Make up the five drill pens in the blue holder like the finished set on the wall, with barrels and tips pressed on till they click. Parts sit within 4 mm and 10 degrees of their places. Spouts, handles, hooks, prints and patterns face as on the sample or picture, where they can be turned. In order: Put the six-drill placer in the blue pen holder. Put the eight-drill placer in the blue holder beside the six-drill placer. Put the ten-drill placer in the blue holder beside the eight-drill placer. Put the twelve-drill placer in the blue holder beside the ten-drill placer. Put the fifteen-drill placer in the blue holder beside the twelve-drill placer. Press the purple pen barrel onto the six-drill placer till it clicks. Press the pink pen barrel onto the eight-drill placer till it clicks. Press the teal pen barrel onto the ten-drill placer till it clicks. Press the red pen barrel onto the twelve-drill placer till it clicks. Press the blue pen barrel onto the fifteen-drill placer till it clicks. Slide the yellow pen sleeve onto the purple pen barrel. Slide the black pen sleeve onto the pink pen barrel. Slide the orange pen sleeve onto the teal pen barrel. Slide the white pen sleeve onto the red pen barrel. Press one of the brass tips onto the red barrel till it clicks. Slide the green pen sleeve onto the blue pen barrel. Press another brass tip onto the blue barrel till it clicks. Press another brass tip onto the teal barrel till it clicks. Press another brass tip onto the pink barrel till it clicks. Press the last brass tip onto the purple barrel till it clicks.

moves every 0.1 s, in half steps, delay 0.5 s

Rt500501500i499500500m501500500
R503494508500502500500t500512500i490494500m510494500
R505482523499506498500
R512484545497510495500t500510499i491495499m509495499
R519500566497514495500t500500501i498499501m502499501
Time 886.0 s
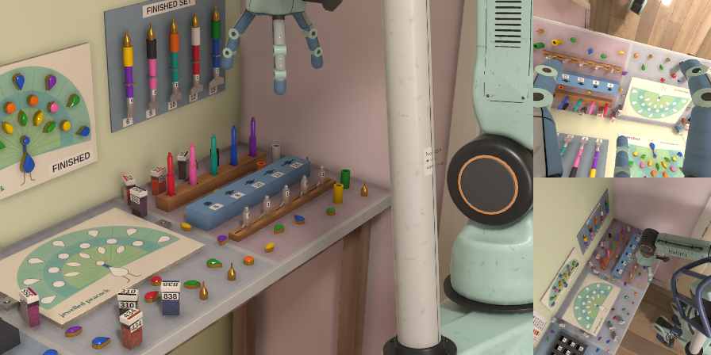C524 R502601577500600500418500443142t500418647i571541647m429541647e575524530

R521524577496516493500t500504501i493496502m507496502
R521548581496518493500t500499500i499499500m501499500
R520564580497520492500t500501499
R520574575496520491500t500500499i500500499m500500499
R520578572496520491500t500507501i493496501m507496501
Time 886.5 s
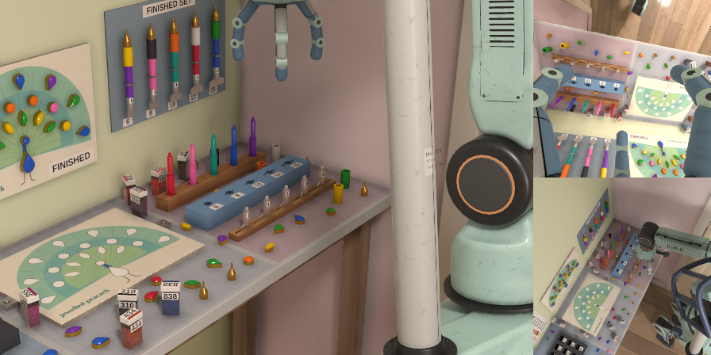C524 R505598584502600498415501447122t500431647i560534647m440534647e573524531

R518578572499520491500t500503500i497499500m503499500
R518576572499520491500t500499499i503502499m497502499
R520576572499520491500t500497499
R521576574499520491500
R519574574499518491500
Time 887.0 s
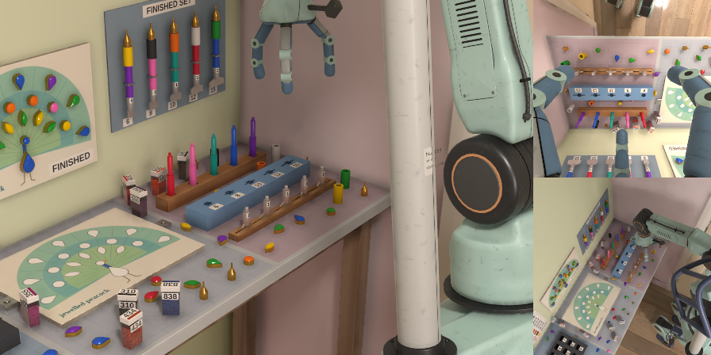C524 R511614606508599492407505463118t500432647i557533647m443533647e561528544

R518572576500518488500
R519572578500520488500
R518572576501520490500
R519568574501518490500
R515558560500514493500
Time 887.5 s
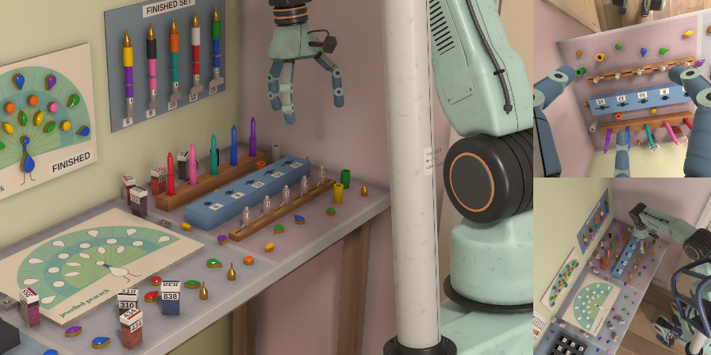C524 R517635626515598487402512482120t500432646i559534647m441534647e551538563

R509544540501510494500
R506528520502506496500
R502510506
hold
R500500500500500500500
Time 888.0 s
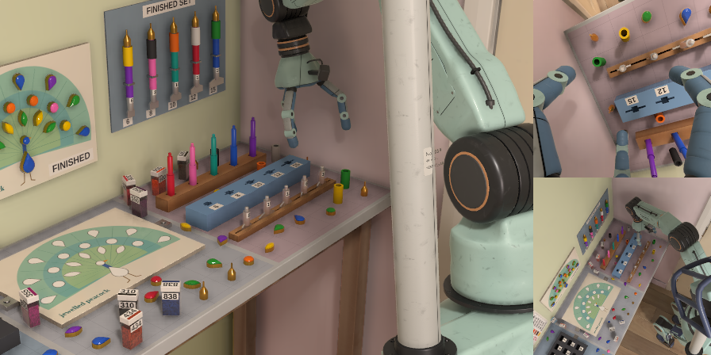C524 R522654646522596482403522499120t500432646i559534646m441534646e544558584

hold
hold
R502506499
R503516501
R507528503
R508538505
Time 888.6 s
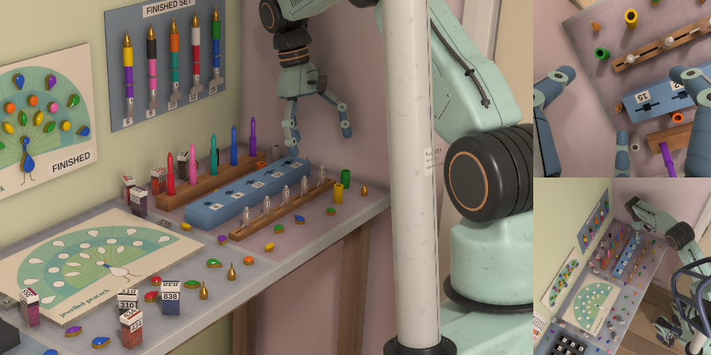C524 R523659650523596482403524503120t500432646i559534646m441534646e543565589

R507542503
R503540501
R503532498
R507520496
R511510491
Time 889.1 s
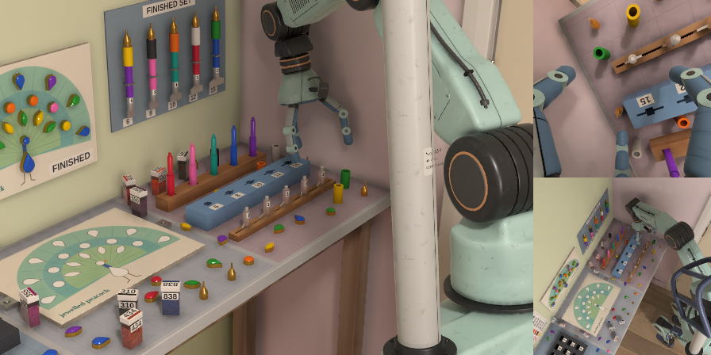C524 R524664651523595482403524503120t500432646i559534646m441534646e543566590

R512504490
R514500489
R514500489
R516500488
R516500488
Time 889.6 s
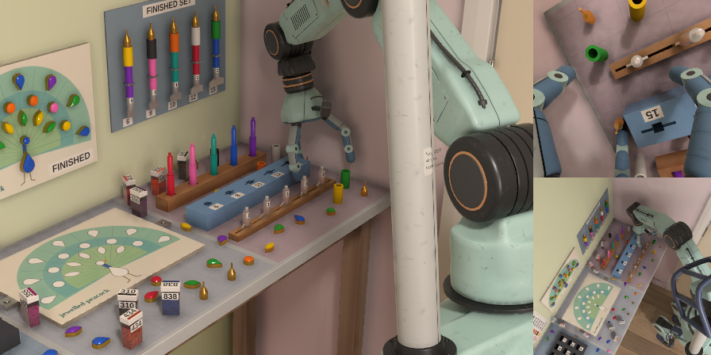C524 R526672650523595482403524503120t500432646i559534646m441534646e542570592

R516500488
R516500488
R514500489
R512500490
R510500494
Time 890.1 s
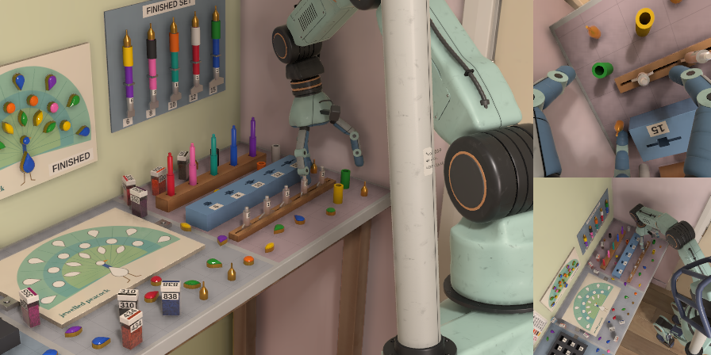C524 R530673647523596482403524503120t500432646i559534646m441534646e544566591

hold
hold
hold
R497500499t500502500i499499500m501499500
R493498504t500515500i489494500m511494500
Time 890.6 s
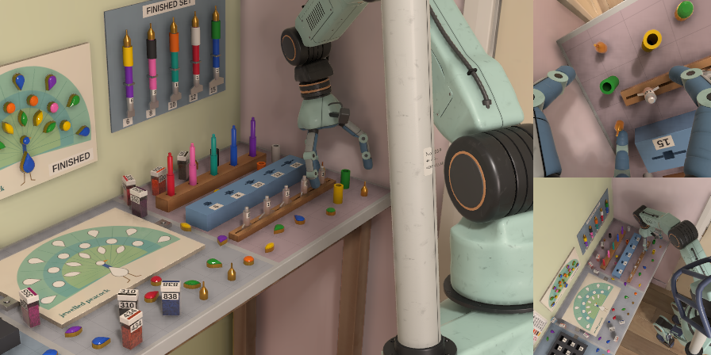C524 R534673644523596482403524503120t500432646i559534646m441534646e546562589

R489494509t500514500
R487484509t500509500i489494500m511494500
R487472506t500503500i490494500m511494500
R489462502i489494500m511494500
R491458501t500504500i490494500m510494500
R491460497t500507500i490494500m510494500
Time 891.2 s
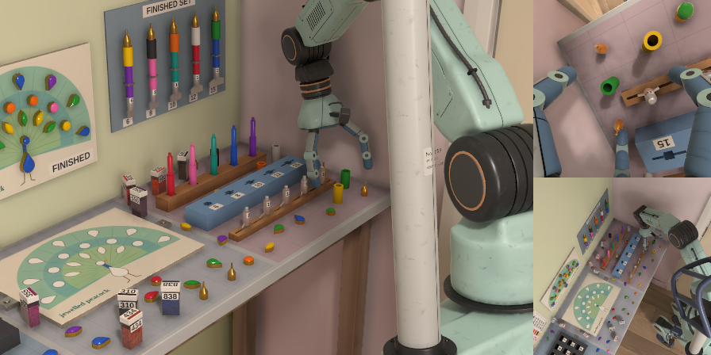C524 R533672644523596482403524503113t500436647i556533647m444533647e546563589

R491464494t500509500i490494500m510494500
R492472491t500512500i490494500m510494500
R490478488501498502500t500512500i490494500m510494500
R490484485499496503500t500512500i490494500m510494500
R489486483500494504500t500512500i490494500m510494500
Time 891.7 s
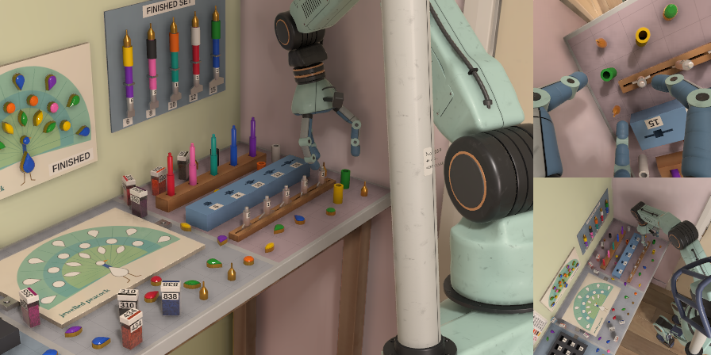C524 R530664645523596482403524503080t500447647i539523647m461523647e546561587

R488488481502494506500t500512500i496497500m504497500
R490490480502492506500t500512500i495497500m505497500
R490494480502490506500t500502499i496497498m504497498
R490496480503490508500t500504498i490494497m510494497
R490496480503488508500t500502499i498499499m502499499
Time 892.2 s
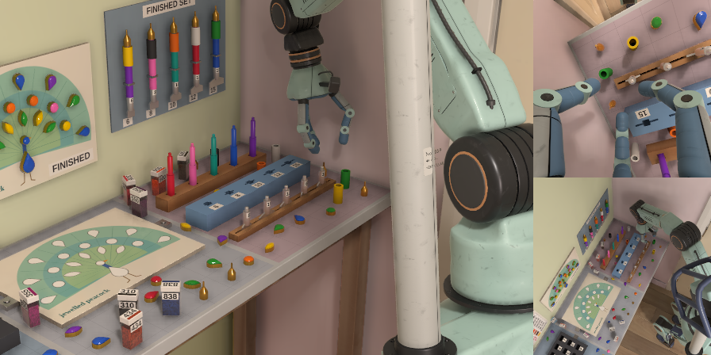C524 R527657643523596483403523501047t500464647i525515647m475515647e546556583

R490498480504486509500t500507498i496498498m504498498
R491502482504488509500t500509498i494497497m506497497
R493502481504488509500t500498501i501501501m498501501
R493504481504486509500t500499500i499499500m501499500
R492504484505486508500t500496502i506504503m494504503
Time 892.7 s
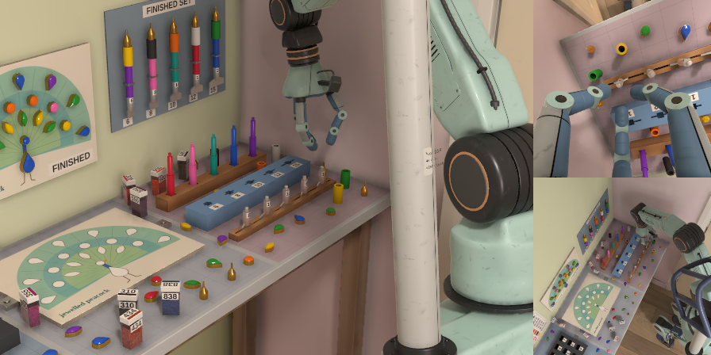C524 R524655637518597486402517494024t500476646i516509645m484509645e547550578

R492508484504488507500
R492510484503488508500
R493512485503488508500t500500501
R495512489504488507500
R496514491504488507500
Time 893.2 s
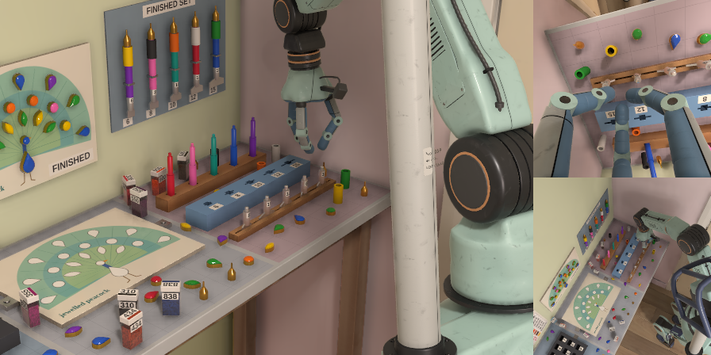C524 R522655632511599492402509481016t500481645i512507644m487507644e549545572

R496514491504490507500
R497516495503492505500
R498516497502494503500
R499516498501496502500
R501516497501498502500
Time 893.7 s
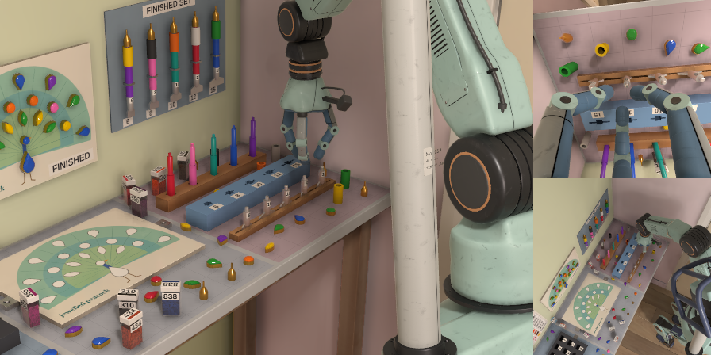C524 R520658628505600497405503470024t500480647i517510646m483510646e550542569

R499518498
R500518500
R500518500
R500518500
R500516500
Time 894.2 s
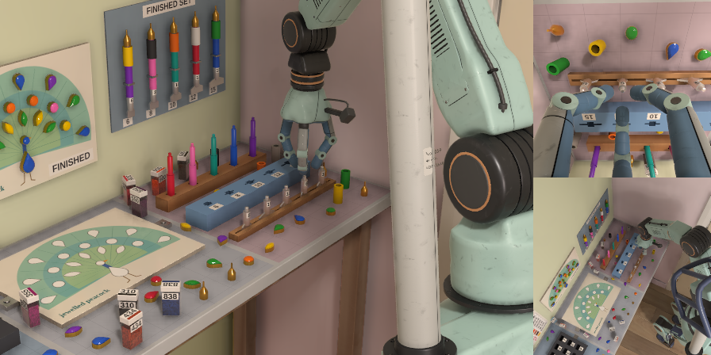C524 R519662627501600500407501463024t500480647i517510646m483510646e550542569

R500514500
R500510500
R500508500
hold
hold
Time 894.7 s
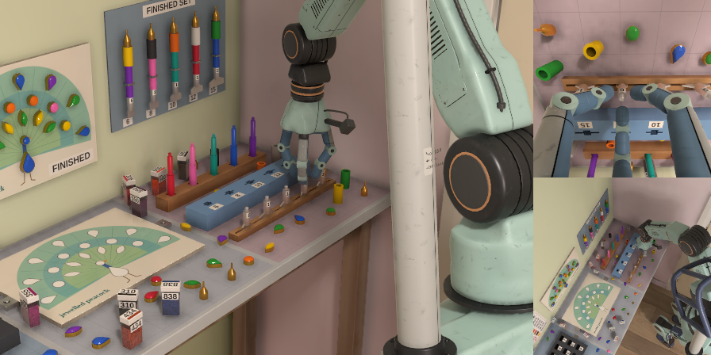C524 R519667627500600500407500463024t500480647i517510646m483510646e549544571

hold
Rt500506500i497498501m503498501
hold
Rt500506500i496497500m504497500
Rt500506500i495497500m505497500
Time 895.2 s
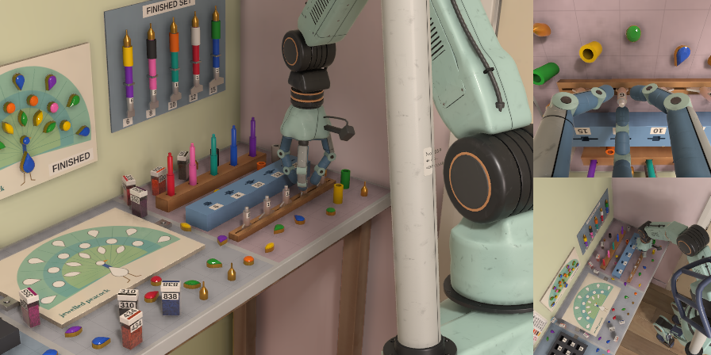C524 R519670627500600500407500463024t500480647i517510646m483510646e548545572

Rt500506500i495497500m505497500
Rt500506500i495497500m505497500
Rt500502498i497498498m503498498
Rt500506496i492496495m508496495
Rt500509494i488493492m512493492
Rt500510495i487493492m513493492
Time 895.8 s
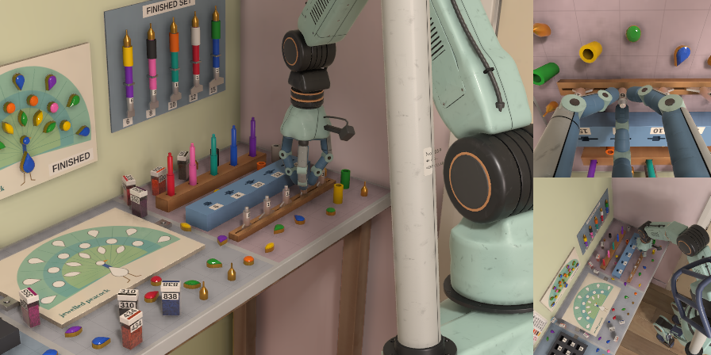C524 R519670627500600500407500463011t500488647i512507647m488507647e548545572

R500486500
R497462499502500499500
R488446493503500498500
R474442486503500498500
R452450476505500497500
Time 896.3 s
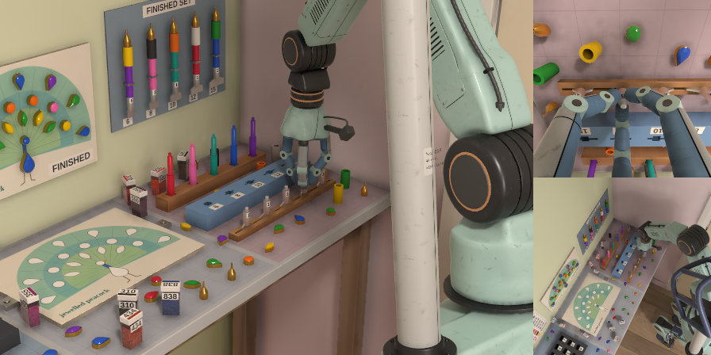C524 R519670627500600500407500463007t500490646i511506647m489506647e548545572

R431460466506500494500
R416472459506500494500
R413482456504500495500
R413492456505500497500
R411500455507500496500
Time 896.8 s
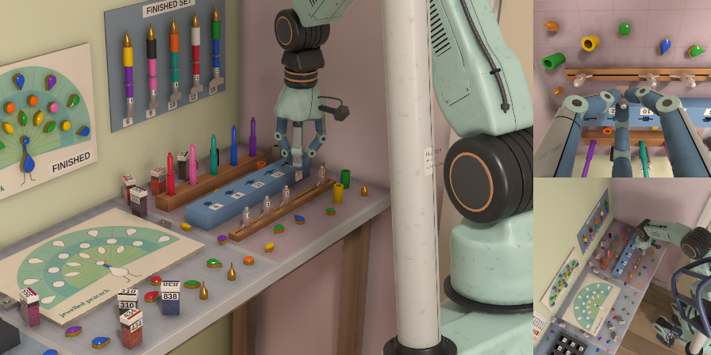C524 R515658625502600502407502463007t500490646i510506647m490506646e549541566

R415512457507500496500
R419524459505500497500
R435532468503500498500
R458532479503500498500
R478524488
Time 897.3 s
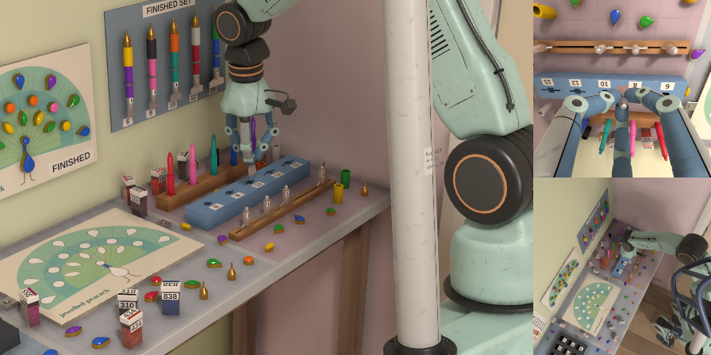C524 R491653613507599508407509464007t500490646i510506647m490506646e542541560

R492512495
hold
R500500500
hold
R500502500499500503500
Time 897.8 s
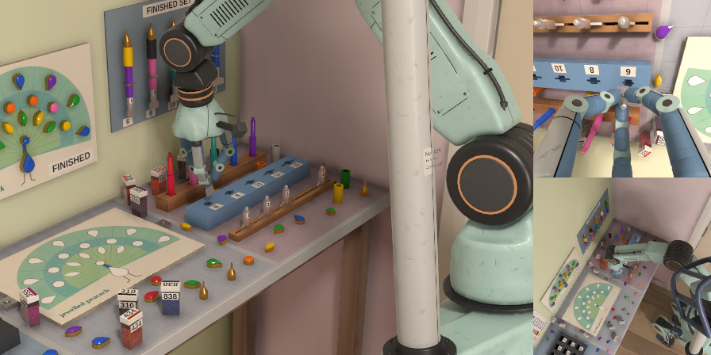C524 R474660604511599512408515464007t500490646i510506647m490506646e529547559

R503506501499498506500
R504508500499498506500
R502508499
R499508498
R498508497
R499506498498500504500
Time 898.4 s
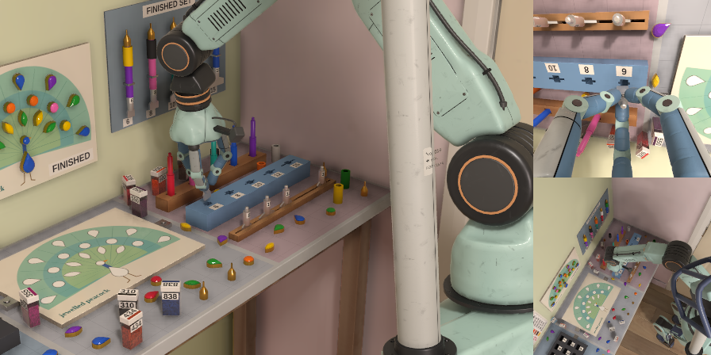C524 R474661604510599512408513464007t500490646i510506647m490506646e528548559

R501506502493500507500
R503506505489500509500
R504508507488500510500
R503508505489500509500
R503508505490500506500
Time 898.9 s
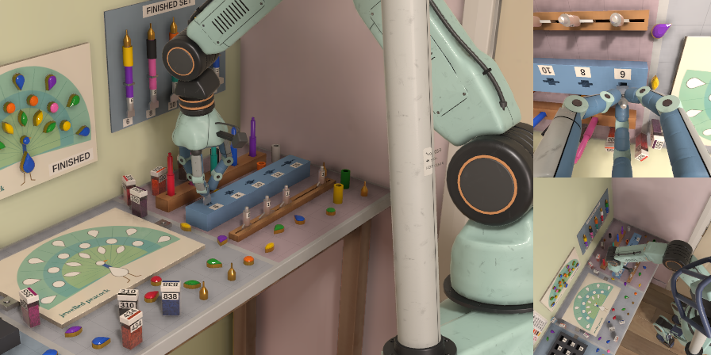C524 R474663604507599512408511463007t500490646i510506647m490506646e529548560

R502508503493500504500
R501510502497500502500
R500510500498500501500
R500510500
R500510500
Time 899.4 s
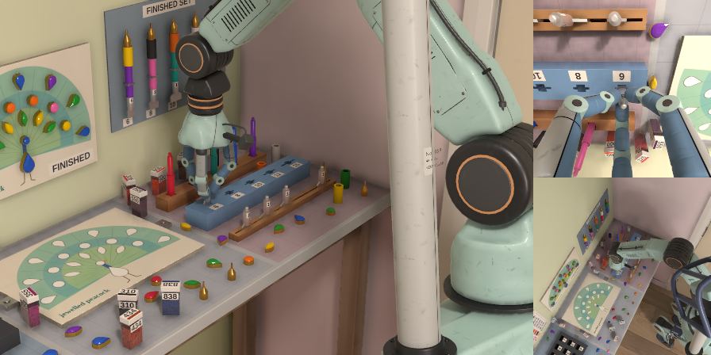C524 R474665605499600503407500463007t500490646i510506647m490506646e531548562

R500508500
R500506500
hold
hold
hold
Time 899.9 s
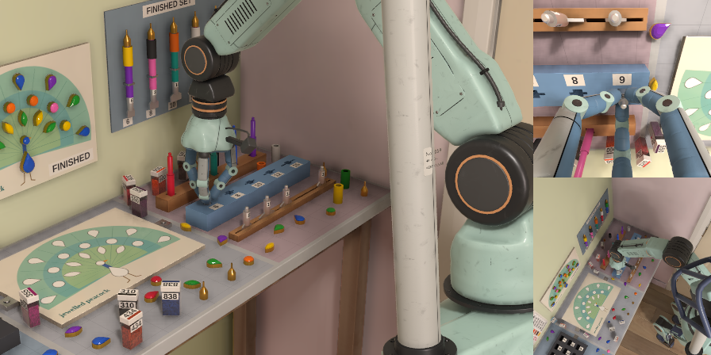C524 R475668605497600499407497463007t500490646i510506647m490506646e530550564

Rt500505497i493496496m507496496
R500498500t500501500i499500500m501500500
Rt500498500i502501500m498501500
R500494500t500496500i503502500m497502500
R502476499t500491499i506504499m494504499
R505456497t500492500i506503500m494503500
R517452486t500495500i504502500m496502500
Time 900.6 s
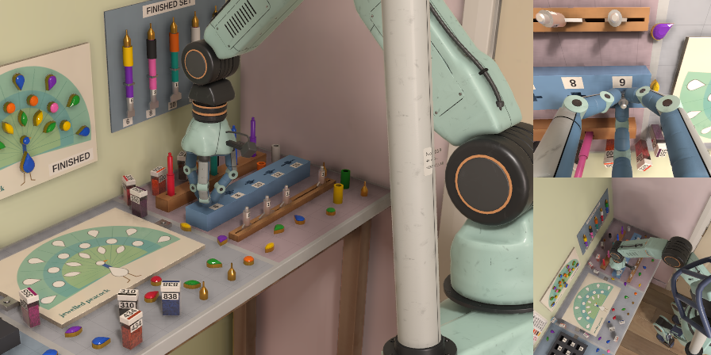C524 R475669605497600499407497463008t500490646i511506647m489506647e530550565

R534454476501500497500
R549470466
R557490459501500497500
R556512462500500496500
R546532468
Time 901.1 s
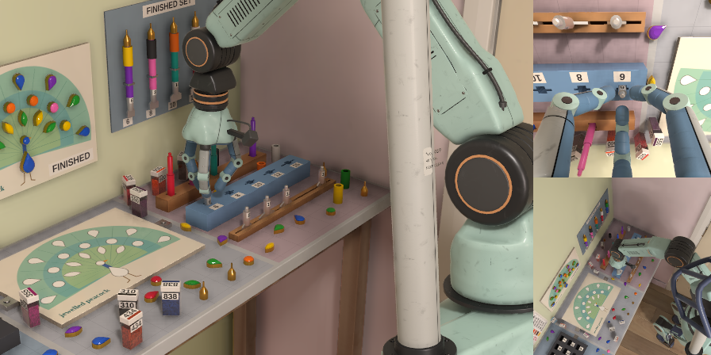C524 R476662604497600500407497463023t500481646i517510647m483510646e532548563

R528544480
R512548492
R503540498
R502528499
R500514500
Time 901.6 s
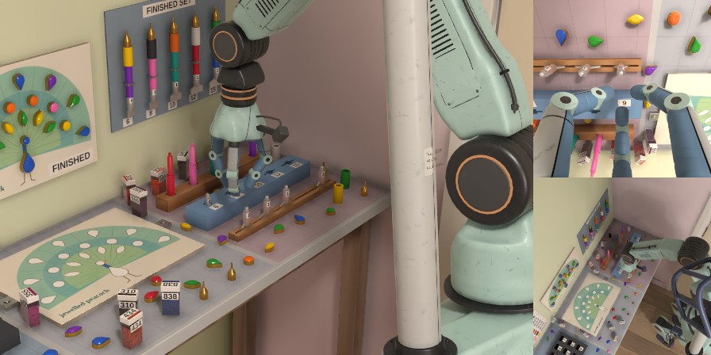C524 R489659595499600500407499463024t500480646i518510647m482510647e542539556

hold
hold
R500500500
Rt500504500i496498500m504498500
hold
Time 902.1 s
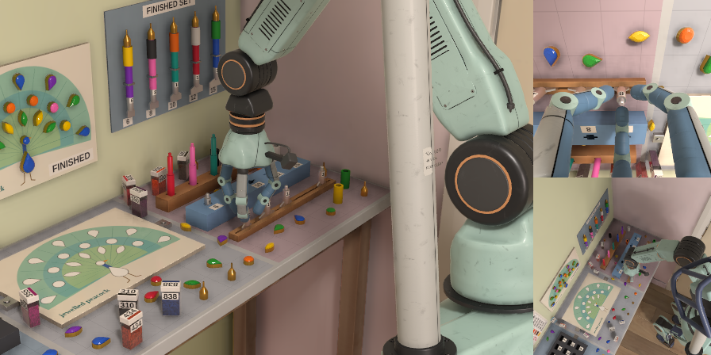C524 R492669593500600500407500463024t500480646i518510647m482510647e539541558

Rt500504500i496498500m504498500
Rt500504500i495497500m504497500
Rt500504500m504497500
Rt500504500i495497500m504497500
Rt500504500i495497500m505498500
Rt500501500i498499499m503499499
Rt500505497i493496495m507496495
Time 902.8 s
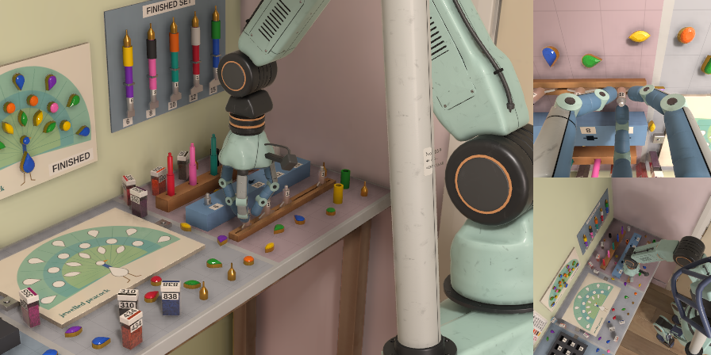C524 R492669593500600500407500463016t500484646i514508647m486508647e539541558

Rt500508495i489493492m511493492
R501498502t500510495i487493492m512493492
R501480502502500499500t500509495i488493493
R499460506
R491448520503500498500
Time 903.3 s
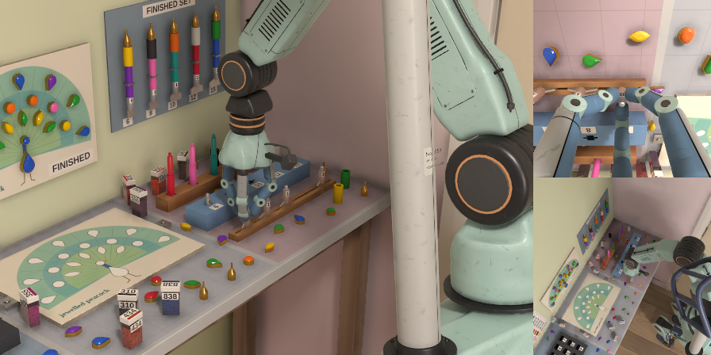C524 R492669593500600500407500463009t500487647i511506648m489506647e539541558

R484446539506500494500
R476454556507500493500
R472468568508500495500
R473492569507500496500
R476512563507500496500
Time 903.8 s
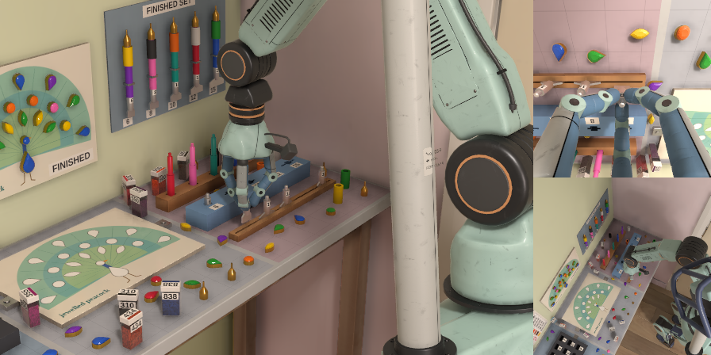C524 R492664594500600501407501463007t500488646i510506646m490505646e541539557

R481524545507500496500
R487526528
R493516512
R499504503
hold
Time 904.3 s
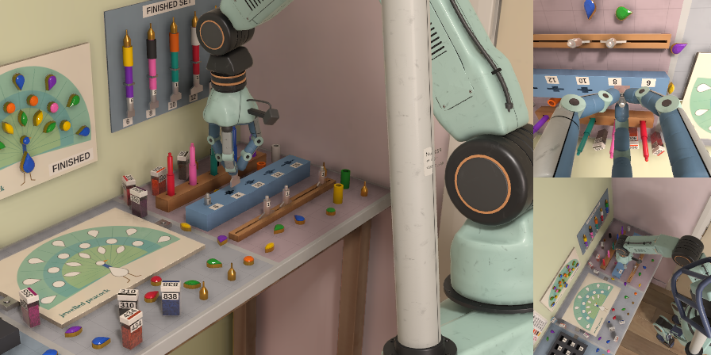C524 R486656611506600507407508463007t500488646i510506646m490505646e538542560

R500500500502500499500
hold
hold
hold
R500504500
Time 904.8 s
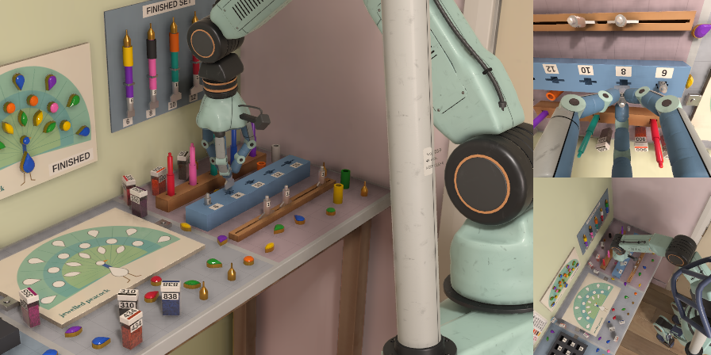C524 R483660616507599509407510464007t500488646i510506646m490505646e534548564

R499510498
R499510498
R500508500
R499508498
R498506497
R499506498497498502500
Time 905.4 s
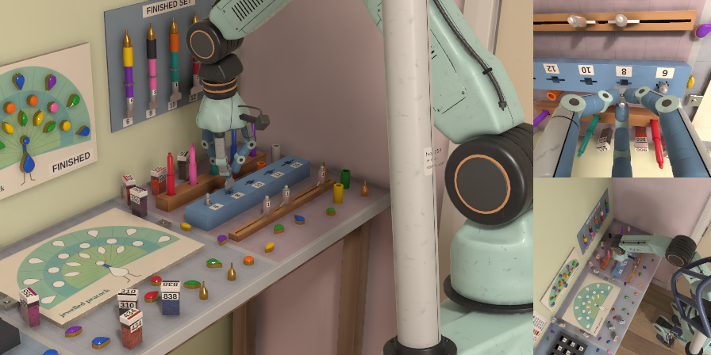C524 R483660616508599510407511464007t500488646i510506646m490505646e533548564

R502506503493498507500
R503508505489500509500
R503508505491500508500
R503510505493500507500
R504510502493500504500
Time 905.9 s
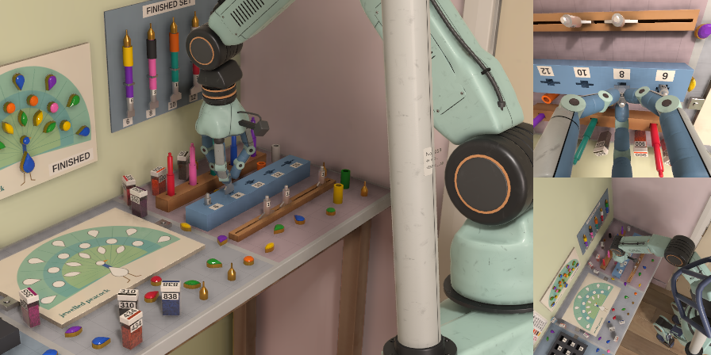C524 R483663616508599510407511464007t500488646i510506646m490505646e532549565

R501510502495500503500
R500510500
R500510500
R500510500
R500510500
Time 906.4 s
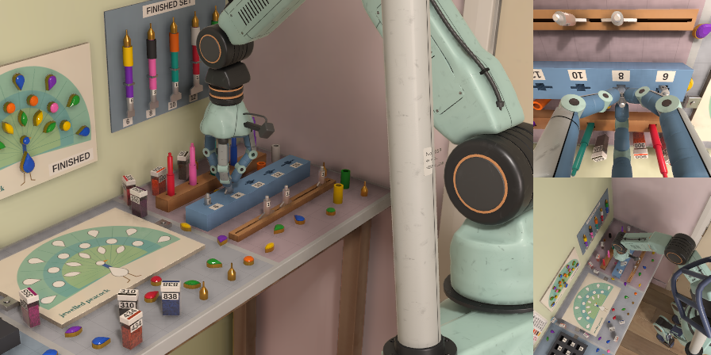C524 R483665616501600502407502463007t500488646i510506646m490505646e534550567

R500510500m511493494
R500508500
hold
R500500500
hold
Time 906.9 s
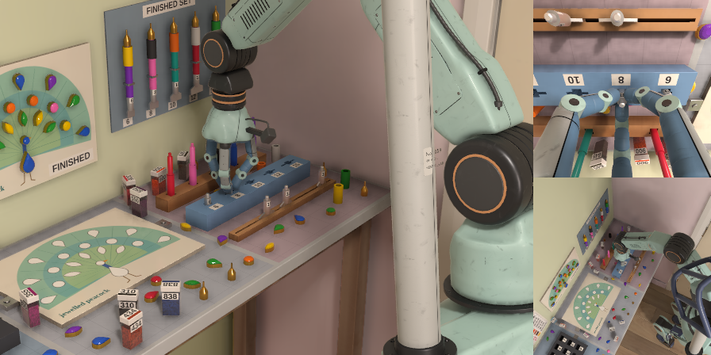C524 R484668617499600500407500463007t500488646i510506646m490505646e533551569

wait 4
Rt500507497i491494495m509494495
R500498500t500503499i497498498m503498498
Rt500499500i501500500m499500500
R500492500t500497500i502502500m497502500
R503474501t500495500i504502500m496502500
R509456503t500493500i507504500m494504500
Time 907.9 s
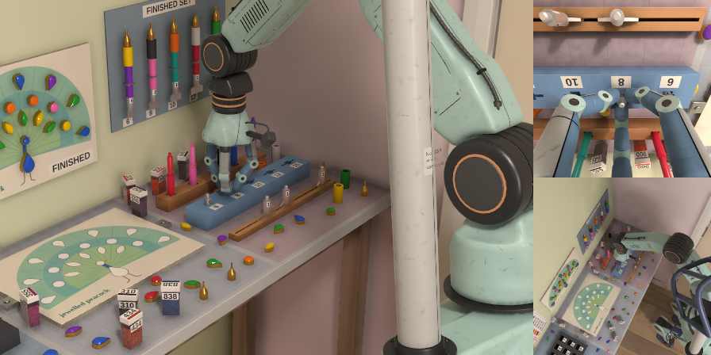C524 R484669617499600500407500463007t500488646i510505646m490505646e533552569

R526448512t500496500i505503500
R546450523t500498500m497502500
R567460533
R581474538
R589486543499500498500
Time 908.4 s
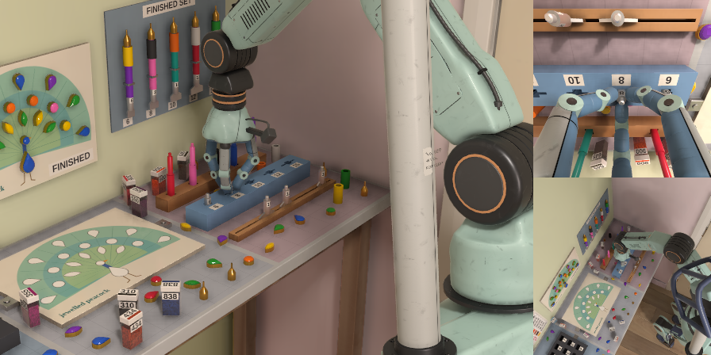C524 R484666617499600500407500463013t500485646i512507646m487507646e534550568

R586496542
R586508542
R586516542
R579530537
R563540531
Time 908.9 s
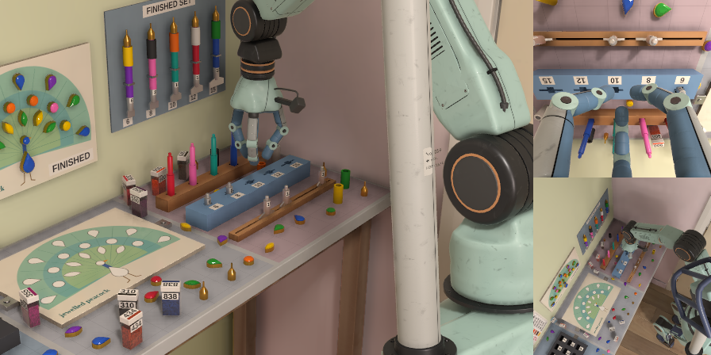C524 R498655624499600500407499463023t500481646i517510646m483510646e544543566

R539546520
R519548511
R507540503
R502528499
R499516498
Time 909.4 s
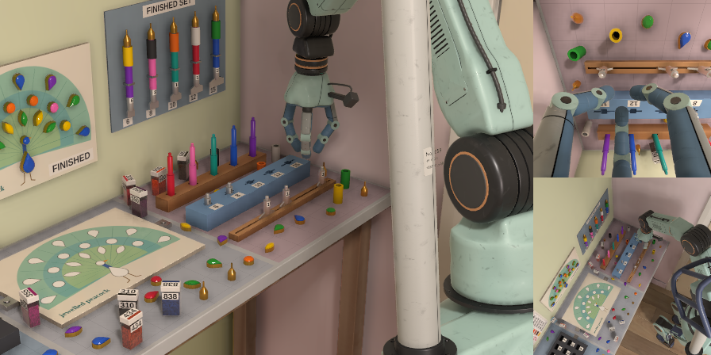C524 R522658635499600500407499463023t500481646i517510646m483510646e552543571

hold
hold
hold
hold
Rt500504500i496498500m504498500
